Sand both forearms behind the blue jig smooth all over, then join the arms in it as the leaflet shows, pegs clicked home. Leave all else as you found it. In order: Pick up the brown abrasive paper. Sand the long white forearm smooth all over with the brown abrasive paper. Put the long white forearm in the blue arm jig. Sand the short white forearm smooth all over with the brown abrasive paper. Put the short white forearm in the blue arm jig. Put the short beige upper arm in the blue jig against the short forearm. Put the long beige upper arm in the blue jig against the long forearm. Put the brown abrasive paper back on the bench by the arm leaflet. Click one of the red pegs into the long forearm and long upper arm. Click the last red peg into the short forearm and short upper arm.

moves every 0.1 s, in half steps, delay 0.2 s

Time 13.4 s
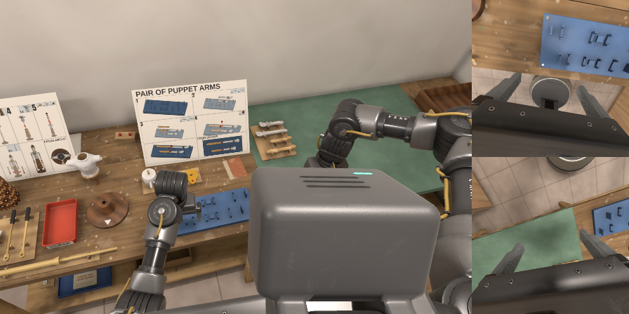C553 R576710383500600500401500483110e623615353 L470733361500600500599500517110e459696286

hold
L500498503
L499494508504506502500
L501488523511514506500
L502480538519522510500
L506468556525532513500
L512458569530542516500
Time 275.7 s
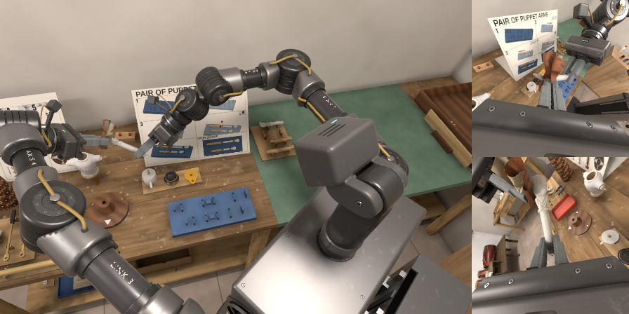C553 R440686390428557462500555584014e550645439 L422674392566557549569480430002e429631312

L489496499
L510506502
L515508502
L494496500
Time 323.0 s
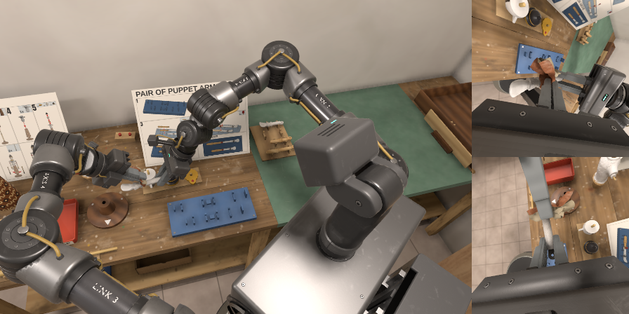C553 R455706381448583480467502594014e538634430 L446699377566572522568431525002e419637298

L496500511
L510504484
L506504492
L490500516
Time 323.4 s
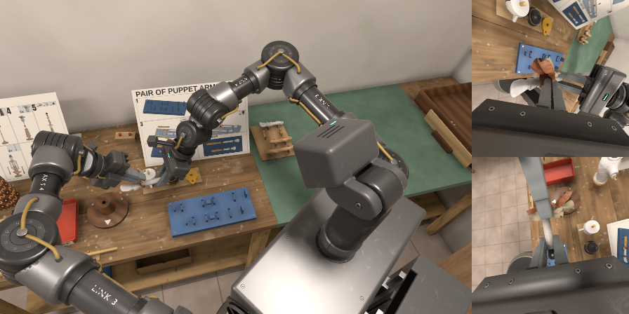C553 R455706381448583480467502594014e538633430 L446699377566572522568431525002e419638299

L495500507
L508502482
L506502495
L493500519
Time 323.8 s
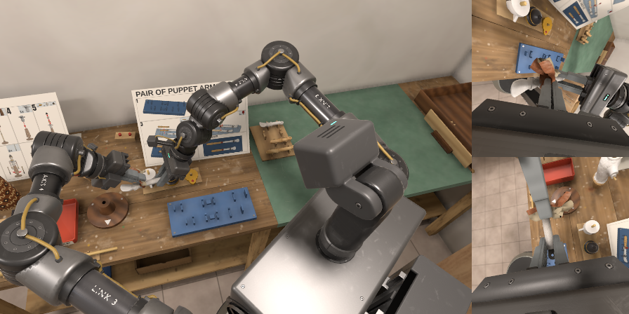C553 R455706380448583480467502594014e538633430 L446699376566572522568431525002e419638298

L497502508
L510502481
L503502492
L492500518
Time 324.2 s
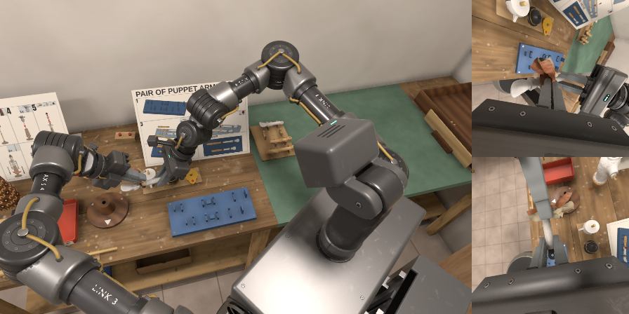C553 R455706380448583481467502594014e538633430 L446700376566572522568431525002e419638299

L497502508
L511502482
L506502492
L492500518
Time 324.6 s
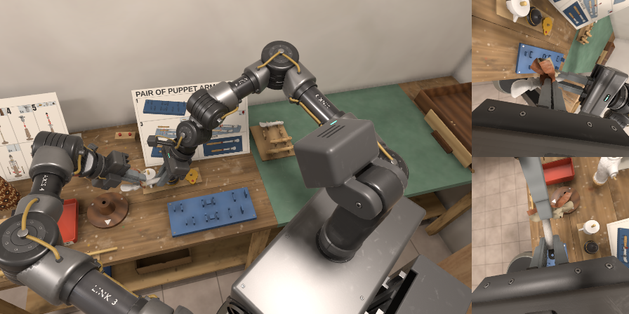C553 R455706380448583480467502594014e538633430 L446700377566572522568431525002e419639299

L497502508
L508504482
L505502493
L492500518
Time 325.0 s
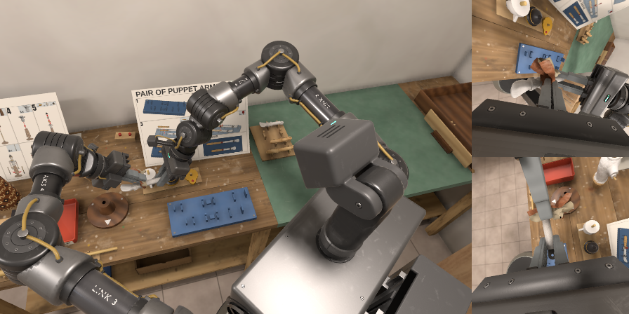C553 R455706380449583480467502594014e538633430 L446700377566572522568431525002e419639299

L498500507
L510504481
L505502493
L492502518
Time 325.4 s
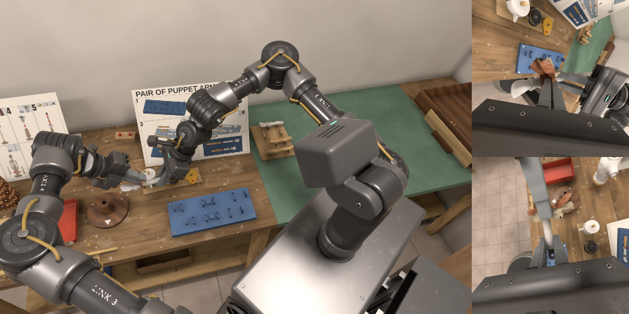C553 R455706380449583480467502594014e538633430 L446700376566572522568431525002e419639299

L498500507
L511502482
L505502493
L492502518
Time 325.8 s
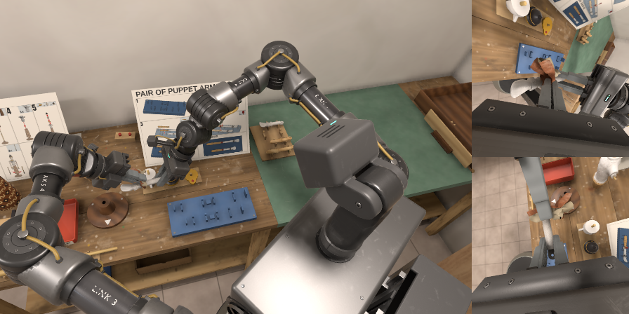C553 R455706380448583480467502594014e538633430 L446700376566572522568431525002e419640299

L497500508
L510502484
L505502493
L492500518
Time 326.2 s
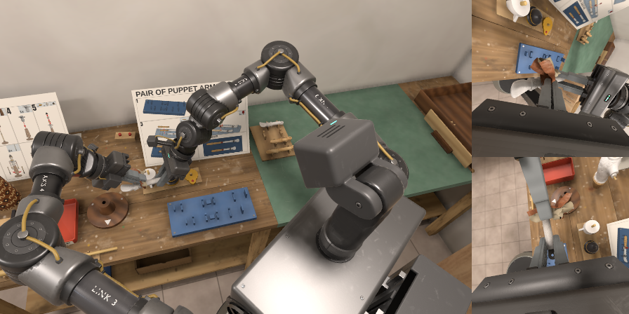C553 R455706380449584480467502594014e538633430 L446700376566572522568431525002e419640299

L497500508
L510502484
L505502493
L493500519
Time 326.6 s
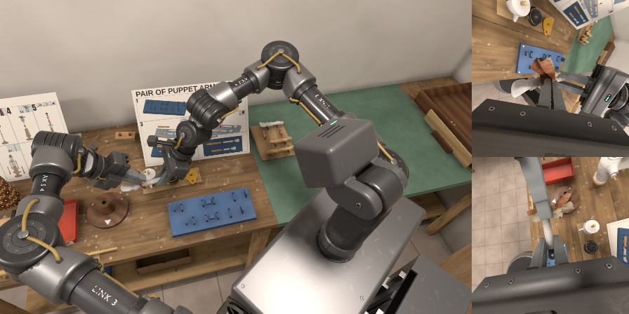C553 R455706380449583480467502594014e538633430 L446700376566572522568431525002e419640299

L498500507
L511502479
L508502479
L498500501
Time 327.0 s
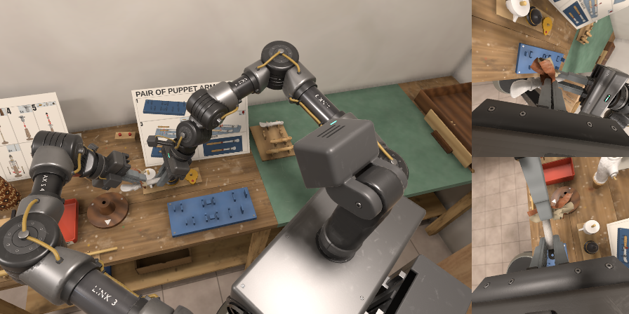C553 R455706380448583480467502594014e538633430 L446700376566572522568431525002e419640299

L495502512
hold
L502502506
L501500502
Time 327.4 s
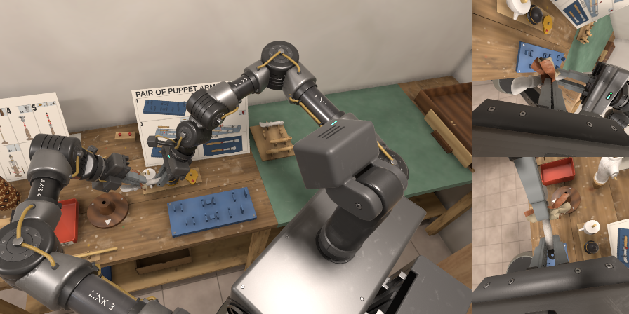C553 R455706380449584481467502594014e538633430 L446700377566572522567430525002e420640300

hold
hold
hold
hold
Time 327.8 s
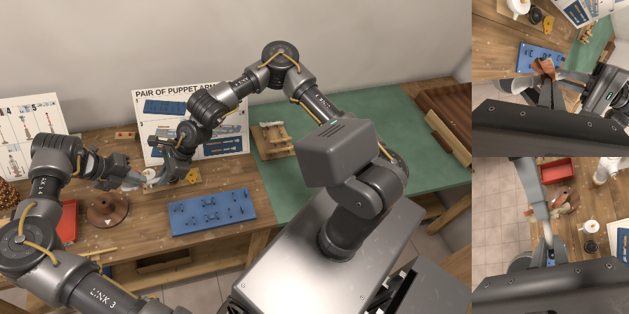C553 R455706380449584481467501595014e538633430 L446700376566572522567430525002e420640300

hold
hold
hold
hold
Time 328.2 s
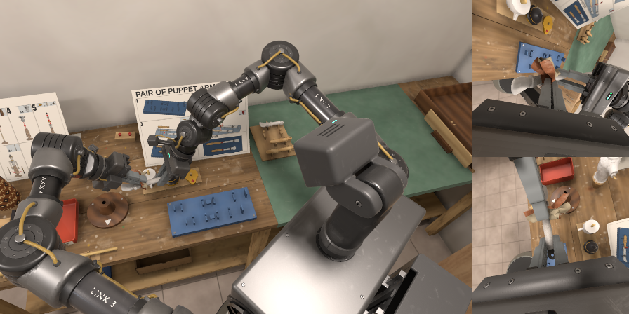C553 R455706380449584481467502594014e538633430 L446700377566572522567430525002e420640300

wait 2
L506500498502500499500
L512500492502500496500
L511500504502500496500
L502502527
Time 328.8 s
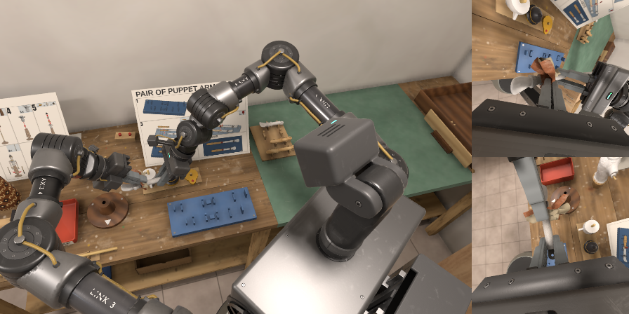C553 R455706380448583481467502594014e538633430 L446700376567571522567430524002e419641299

L508502522
L522500489
L518500481
L498502510
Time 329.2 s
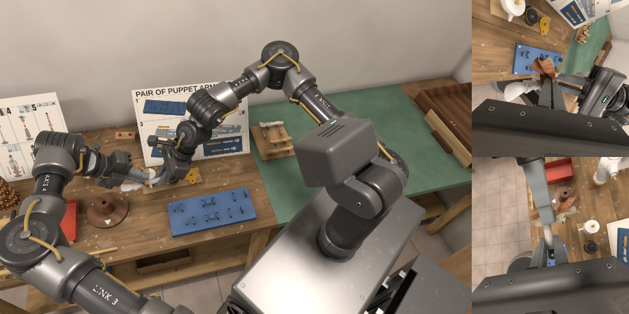C553 R455706380449583480467502594014e538633430 L449700378567570522566429524002e420642300

L493502517
L508502491
L509502486
L496500511
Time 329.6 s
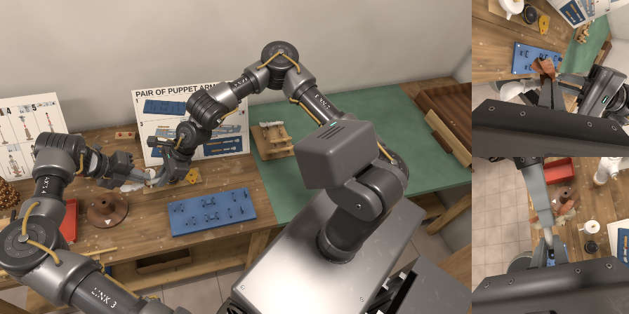C553 R455706380448583480467502594014e538633430 L449700378567570522566429524002e420642300

R499496496501500502500 L493500517
L508502488
L508504485
L495502512
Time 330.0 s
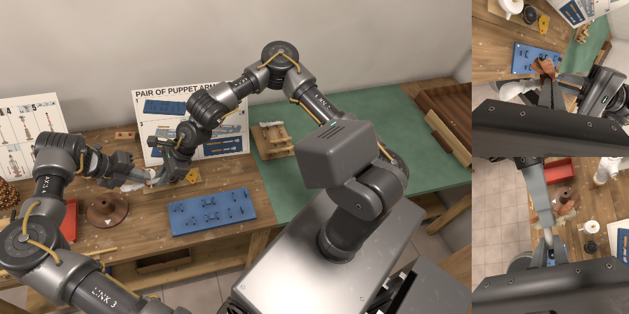C553 R455706380448583481467501594014e538633430 L449700378567570523566429524002e420643300

L493500517
L508502488
L510502484
L495502510
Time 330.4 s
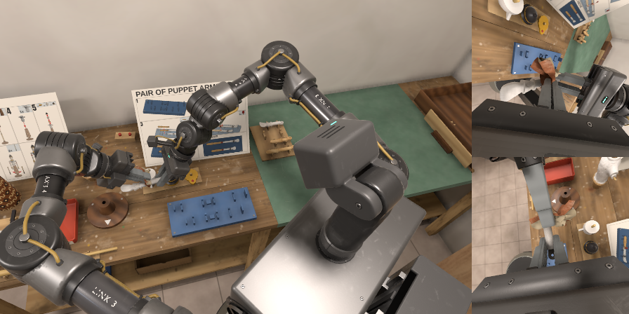C553 R455706380448583481467501594014e538633430 L449700378567570523566429524002e420643301

L493500517
L506502489
L508502485
L496502511
